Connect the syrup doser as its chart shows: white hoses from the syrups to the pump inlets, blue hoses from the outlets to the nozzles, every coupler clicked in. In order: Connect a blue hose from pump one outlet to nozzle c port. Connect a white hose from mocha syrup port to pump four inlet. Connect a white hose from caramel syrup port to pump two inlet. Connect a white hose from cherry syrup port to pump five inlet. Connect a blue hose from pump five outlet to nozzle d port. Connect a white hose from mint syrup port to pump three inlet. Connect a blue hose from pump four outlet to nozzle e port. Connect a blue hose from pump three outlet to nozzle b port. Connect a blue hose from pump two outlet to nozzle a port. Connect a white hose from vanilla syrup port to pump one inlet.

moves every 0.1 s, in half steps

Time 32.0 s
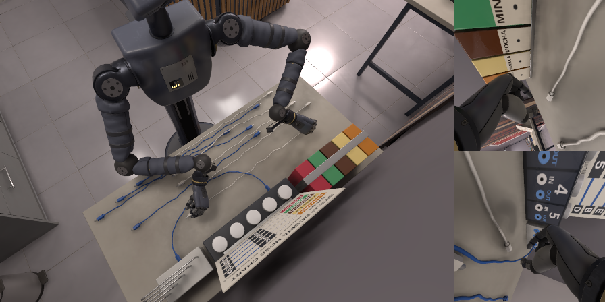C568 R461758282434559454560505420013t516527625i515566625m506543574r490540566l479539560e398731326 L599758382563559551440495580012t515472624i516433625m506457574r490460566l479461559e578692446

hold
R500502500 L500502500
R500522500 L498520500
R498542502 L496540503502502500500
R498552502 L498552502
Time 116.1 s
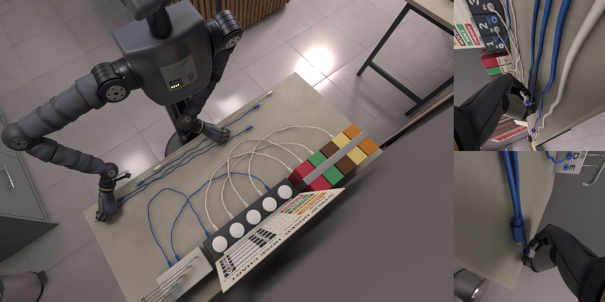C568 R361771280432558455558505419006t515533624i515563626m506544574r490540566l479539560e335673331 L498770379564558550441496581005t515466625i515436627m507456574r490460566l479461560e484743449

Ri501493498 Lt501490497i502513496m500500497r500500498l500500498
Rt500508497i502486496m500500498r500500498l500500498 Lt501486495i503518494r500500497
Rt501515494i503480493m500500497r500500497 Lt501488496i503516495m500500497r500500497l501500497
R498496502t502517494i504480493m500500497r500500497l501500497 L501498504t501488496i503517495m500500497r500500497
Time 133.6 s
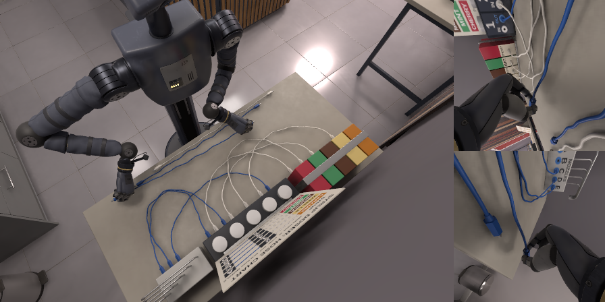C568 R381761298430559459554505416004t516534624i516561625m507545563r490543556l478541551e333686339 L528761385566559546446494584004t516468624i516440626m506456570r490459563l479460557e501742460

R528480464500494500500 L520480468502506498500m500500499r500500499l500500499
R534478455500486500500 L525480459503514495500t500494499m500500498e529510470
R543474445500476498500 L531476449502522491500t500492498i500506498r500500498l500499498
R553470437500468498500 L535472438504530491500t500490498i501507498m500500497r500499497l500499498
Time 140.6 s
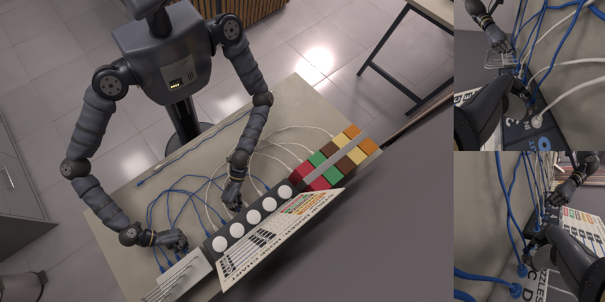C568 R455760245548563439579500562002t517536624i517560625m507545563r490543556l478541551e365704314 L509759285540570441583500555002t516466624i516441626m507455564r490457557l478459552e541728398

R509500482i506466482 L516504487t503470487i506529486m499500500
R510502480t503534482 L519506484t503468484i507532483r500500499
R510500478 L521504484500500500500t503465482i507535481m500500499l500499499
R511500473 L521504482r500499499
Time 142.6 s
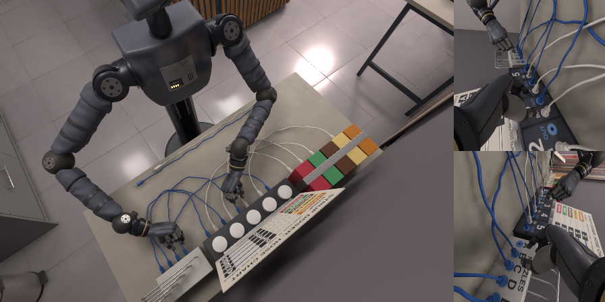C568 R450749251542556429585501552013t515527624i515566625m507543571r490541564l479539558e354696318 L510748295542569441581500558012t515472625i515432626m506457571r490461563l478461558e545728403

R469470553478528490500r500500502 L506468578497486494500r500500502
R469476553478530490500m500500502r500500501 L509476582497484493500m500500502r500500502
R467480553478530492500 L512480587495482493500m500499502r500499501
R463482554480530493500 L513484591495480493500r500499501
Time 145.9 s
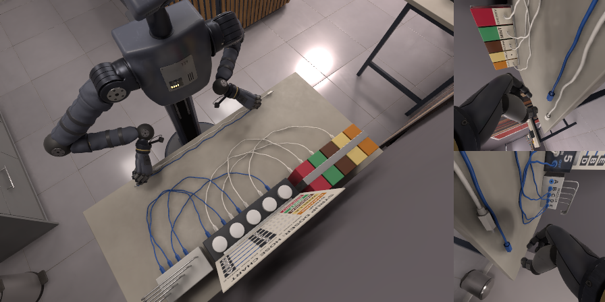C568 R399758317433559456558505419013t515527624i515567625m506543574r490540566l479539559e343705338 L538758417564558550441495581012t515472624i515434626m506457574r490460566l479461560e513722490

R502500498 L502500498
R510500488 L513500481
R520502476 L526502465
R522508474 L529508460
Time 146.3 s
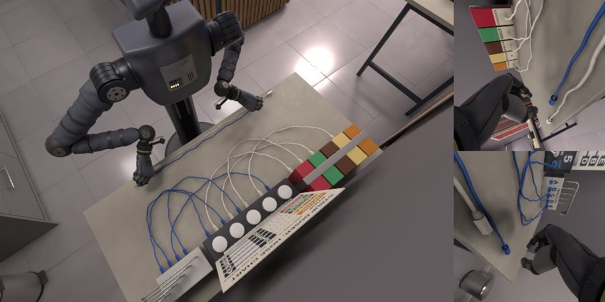C568 R401758315433559456558505419013t515527624i515567625m506543574r490540566l479539559e344707337 L541758413564558550441495581012t515472624i515434626m506457574r490460566l479461560e513725487

R513516483500500502500 L521516470500502502500
R494524511 L490524512e505488513
R476532537 L461532552e496462543
R478538535 L464538547
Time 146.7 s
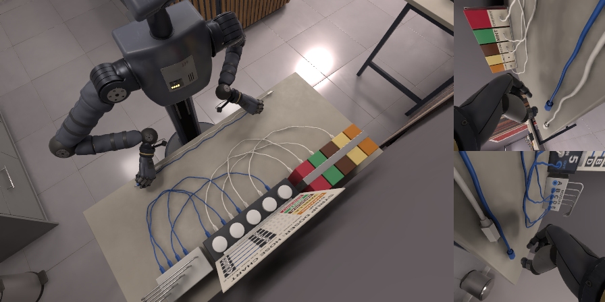C568 R401763316432559456558506419013t515527624i515567625m506543574r490540566l479539559e344708339 L540763415564559550442494581012t515472624i515434626m506457574r490460566l479461560e514723488

R488540514 L485538519
R500528500 L502528498
R503514495 L506516491
R502510500 L505510495
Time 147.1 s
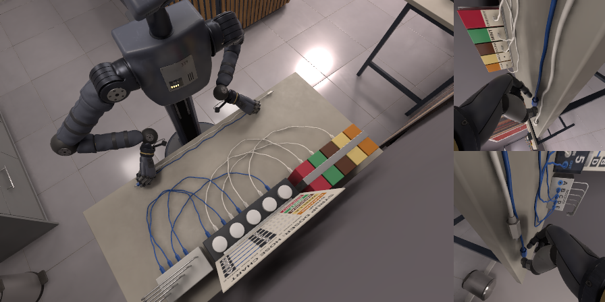C568 R399769318432558456558506419013t515527624i515567625m506543574r490540566l479539559e345710341 L538769416564559550442494581012t515472624i515434626m506457574r490460566l479461560e513723489

R498510502 L502508500498500500500
R498510502 L500510500
R500510500 L500510498
L500508498
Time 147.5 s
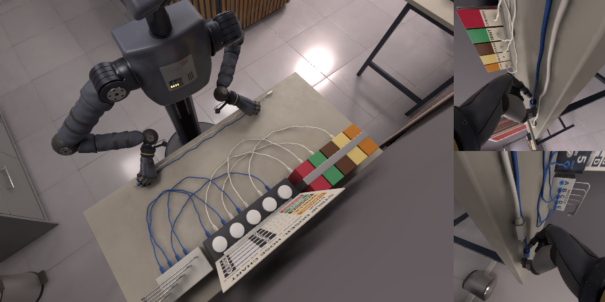C568 R399771318432559456558505419012t515527624i515566625m506543574r490540566l479539559e345711341 L539771416564559550442495581012t514473624i515434626m506457574r490460566l479461560e513723488

hold
Lt502499500
Li500499500
Rt500503500i501496500 Lt502495500i501505500
Rt500504500 L500506500t502494500
Ri501495500 L500504500i501506500
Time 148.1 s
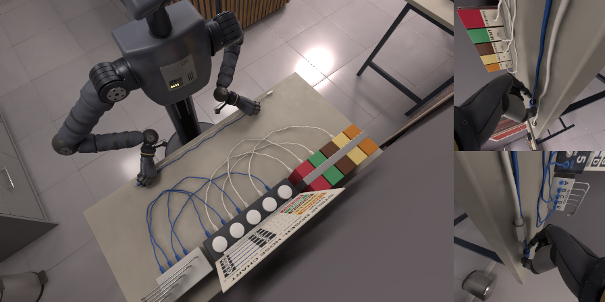C568 R399771318432558455558505418010t515530624i515565626m506543574r490540566l479539559e345711341 L539771416564559549442496581010t513471625i515435626m506457574r490460566l479461560e513723488

Rt500503500i501494500 L500504502t502494500i501506500
Rt500503500i501494500 Lt502494498i501508498
R498504502t500503500 Lt502487496i502515495m500500497r500500497l500500498
Ri501493498 Lt502497500i501504499m500500501r500500501l500500501
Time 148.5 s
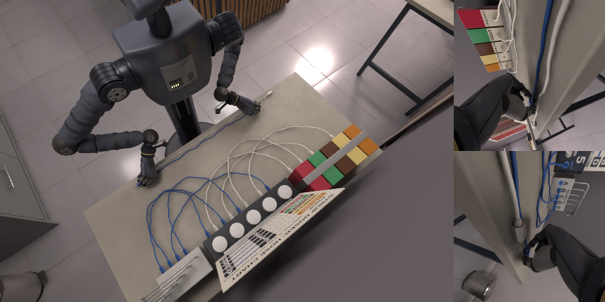C568 R400771318432558455558504418006t515533624i515563627m506543574r490540566l479539559e345711341 L539771416564559549442496581003t514467624i515440626m506457573r490460565l479461559e513723488

Rt500508498i502486496m500500498r500500499l500500499 Lt502496499i501506498m500500501r500500501l500500501
R498502502t501514495i503480493m500500497r500500497l501500497 Lt502489497i502513496m500500499r500500499l500500499
R498496502t502517494i504480493m500500497 L498496502t503482494i504520493m500500497r500500497l501500497
R498488500m500500497r500500497l501501497 L498488502m500500497r500500497
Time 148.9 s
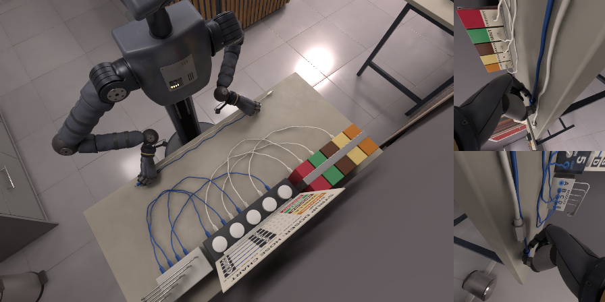C568 R400770318432559456558505419003t516534624i516559626m506543571r490540563l479539557e345711341 L539770416564559549442495581003t514467624i516441625m507457572r490460564l479461558e513723489

R498478500t500514495i502485495m500500497r500500497l501500497 L500480502t502485495i502515494m500500497r500500497l501499497
R500472500t500509497i500491497m500500497l500500498e498488488 L500472500t501491497i499509497m500500497r500500497
R500466500t500506498i500493498m500500497r500501497l500500498 L500466500t501494498i499506498m500500497r500500497l500500498
R500464498m500500497l500501498 L500464500m500500497r500500497l500500498
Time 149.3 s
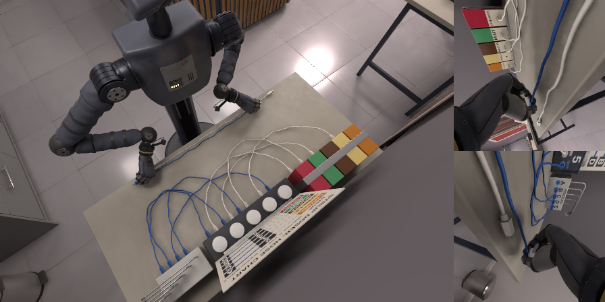C568 R399765318432559456558505419004t516533624i516559626m506544567r490540560l479539554e344708339 L539765416564559549442495581003t515467624i516441625m507456568r490460560l479460555e513722489

R500476500m500500497r500501498 L500476500m500500497r500499498
Rm500501498r500501498l500501499 Lt500493498m500499498l500499499
Lr500498499l500499499
Li501507498
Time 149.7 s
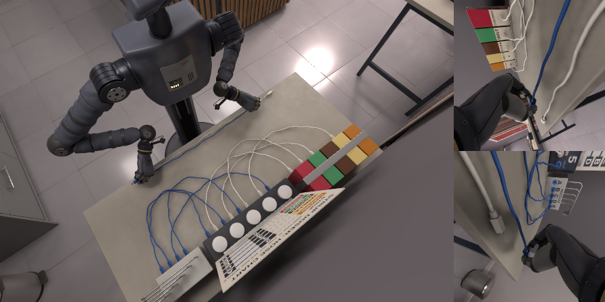C568 R399762318432559456558506419004t516533624i516559626m506544565r490542557l479541552e344707339 L539762416564559549442495581004t515468624i516441625m507456565r490459558l479459553e513722490

Lt499492498m500500499
hold
hold
hold
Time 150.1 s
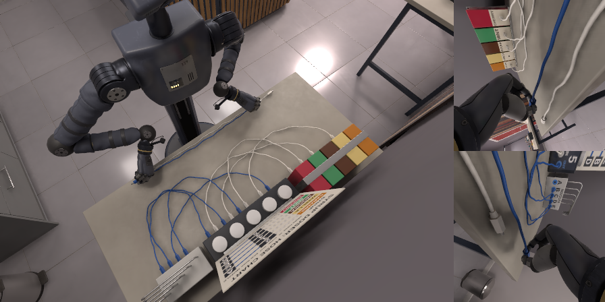C568 R399762318432559456558506419004t516533624i516559626m506545565r490542557l479541552e344708339 L539762416564559550442495581004t515467624i516441626m507455565r490458558l479459553e513722490

hold
R508490488 L511492484
R516482477 L522482467500502500500e513522473
R524480467498498502500 L530478454502508498500t500493498m500500501e524524467
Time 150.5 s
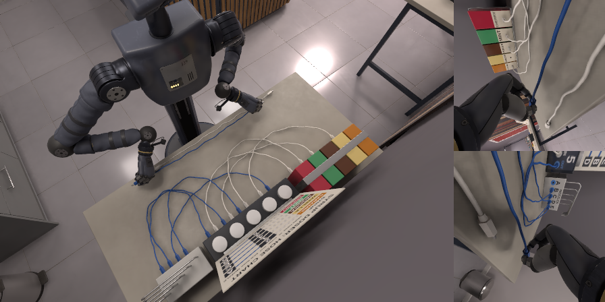C568 R401759315432558456558505419004t516533624i516559626m506545565r490542557l479541552e345708338 L542759412564559549443495582004t515467624i516441626m507455565r490458558l479459553e514724487

R530478464496496503500 L535478447503516493500e533520467
R533474461495490505500 L537476436504526491500e542516466
R535470457493486507500 L539472426506532489500e552514464
R536468455492480510500 L539468417504536489500t500491498i502509497m500500499
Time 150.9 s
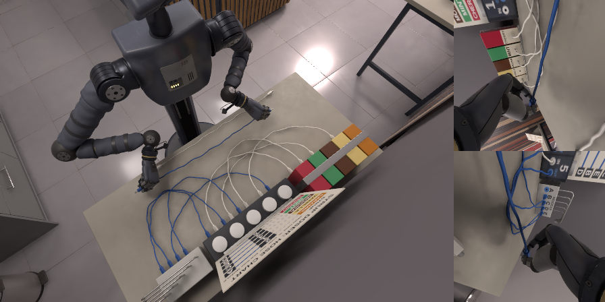C568 R409753306433553448564505423004t516533624i516559626m506545565r490542557l479541552e348709334 L550753396577552537460495591004t515467624i516441626m507456565r490458558l479459553e523729479

R539468456488476512500t499509498i501492498r500501500l500501500 L536466410502536489500t500490497i502510496m500500498r499499499l500499499
R539466458486474513500t499510497i501491497m500500499r500501499l500501499 L527466407502538489500t500489497i502512496
R537468458484472513500t500512496i502489496 L520466409500538492500t500487496r500499498
R534470463484470511500i502488496m500500499 L510468413499536492500t501483494i502516494r500500499l500500499
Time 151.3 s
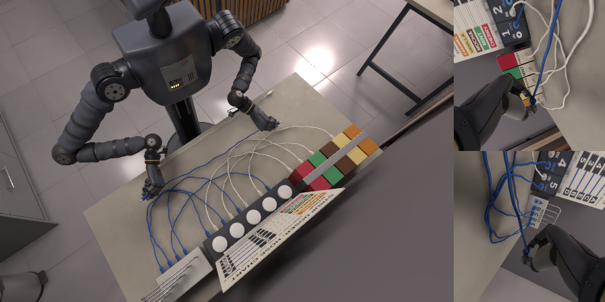C568 R417746296441540430578505437003t516534624i516559626m506545564r490543557l478542551e350708330 L556746376588545515485496599003t515467624i516442625m507455564r490457556l478458552e533731469

R531472470483468509500t500513496i502487496 L499470419499536494500t501484495m500499499
R526476477483466509500t501516495i503484495 L488474425499536496500t501485495i503515494e540498464
R521478482485464507500t500514496i502486496m500500499 L479476431498536498500i503515495e537496467
R518482486487464505500i502485495 L470480436498534500500t501486496i503514495e529496470
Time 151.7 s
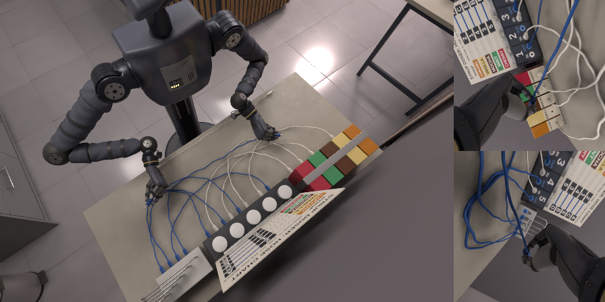C568 R424740290459528413591504458003t516534624i516559626m506545563r490543557l478542551e347701328 L553740358590543491511496599003t515467624i517442625m507454563r490457556l478458551e541731460

R514484489488464502500t500512496i501487495 L463482442498534500500i502514495e523498469
R511486496492462501500t500509497i502490496r499501499 L455484445498532502500t501487496e519500470
R510488498496462501500t500507498i501492498 L450488448499532504500i501512495e515502469
R513492493500462498500i501493498m500500501 L444492453499532506500t500490497i500510496
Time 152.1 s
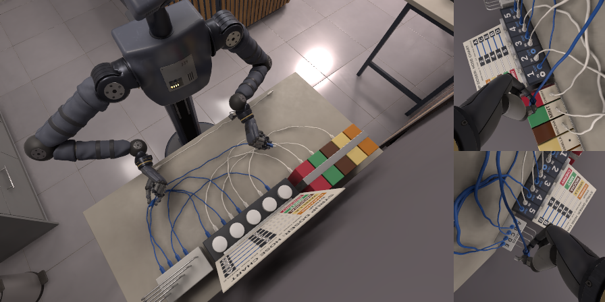C568 R427737289484523404599504484004t516533624i516560626m506545563r490543556l478542551e341689328 L542737346585544470535497594004t515467624i516442625m507454563r490457556l478458551e544731453

R517496485502462498500t500511497i502489497 L440496460501532508500i501510496
R529498470506462497500t500510497i502490497 L437498467501530508500t501487496i502513496
R539502456512464498500t500508497i501491497 L436502471501528508500t501485495i502514495
R543504449514464499500t500507498i501492498 L441504468503526507500t501487496i502513496
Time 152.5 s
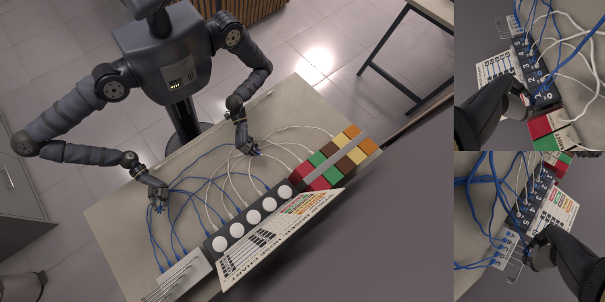C568 R435737282511528405599502512004t516533624i516559626m506545563r489543556l478542551e338679328 L528737338574549454554498584004t515467624i516442625m507455563r490457556l478458551e545733447

R543506447516466501500i501493498r500499501 L450508461503526507500t500492498i501508498
R543508447519466503500t500511497i501491497 L465512443504524509500i502509497
R543510449521466504500t500510497 L481514430506524509500t501491498
R541516450521468506500t500509497m500500499r500501499 L492518422505522507500
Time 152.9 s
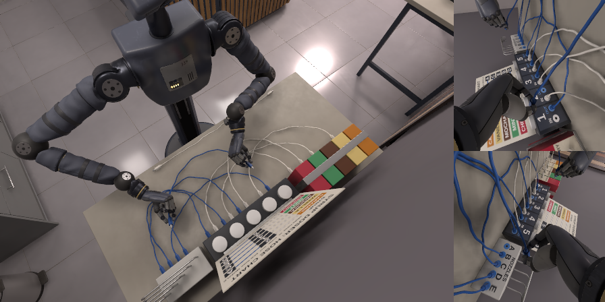C568 R445740271533541415593501536004t516534624i516559626m506545563r490542557l478542551e340679325 L521740325562554443568499573004t515468625i517442625m507455563r490457556l478458551e548733436

R542520451522470508500t500510497 L496522421505522507500t501489497
R540524454522470510500 L498526425505522507500
R538526454520470510500t500511497i502489497e547542467 L503530430503520507500t501490497
R533532459518476509500 L507536438503516506500
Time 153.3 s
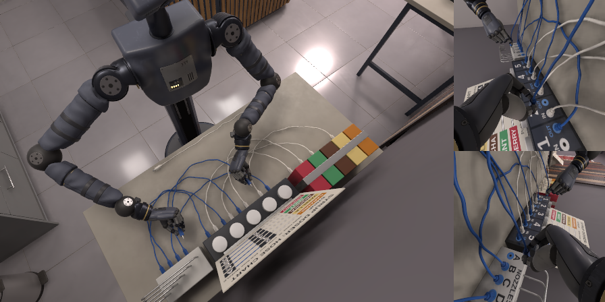C568 R454746261546556431583501556003t516534624i516559626m506545563r490543556l478542551e348687318 L520746309550559437578499562004t515467624i517442625m507455563r490457556l478458551e552729423

R526540467514482508500 L507540448503512504500
R522534476507490503500t500508497i501491497 L508538464
R515530485t499504499i500495499m500500501r500500501 L508532478500502502500
R507518493m500500503r500499502l501499502 L506516491t500492498i500508498
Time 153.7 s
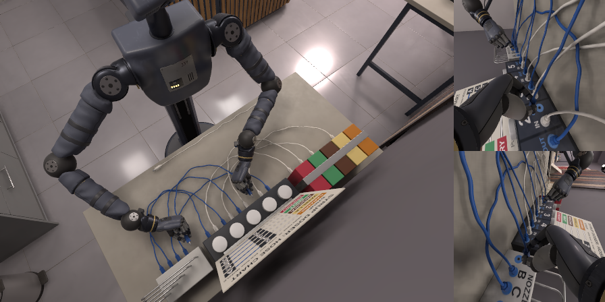C568 R458754256549560437579499561004t516533624i515560626m506545563r490543557l478542551e357695314 L521754302547560436581500559004t515467624i517442625m507455563r490457556l478458551e552728418

Rt500505499m500499504r500499503 L502504498t500495498i500505498m500501501
Rt500505499i501495498l501499502 Lt500496499i500505499m500501503r500501502l501501502
Lm500501504r500501503
Rt500504499m500500502r500499501l500500501 Lt500494498i501505498l501501502
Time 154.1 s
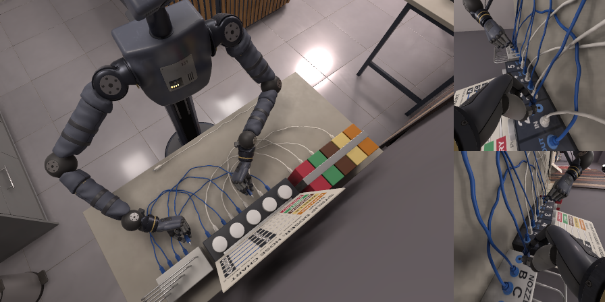C568 R458754256549560436580500561004t516533624i516560626m506544567r490542559l479540554e357696314 L521754301547560435581500559004t515468625i516441626m507456566r490458559l479459553e552728417

Rt500506499r500499502l500500501
Rt500506498 Lt500495499r500500501l500500501
Lt500493498i501507498
Lt500491498i501508498m500500499r500500499l500500499
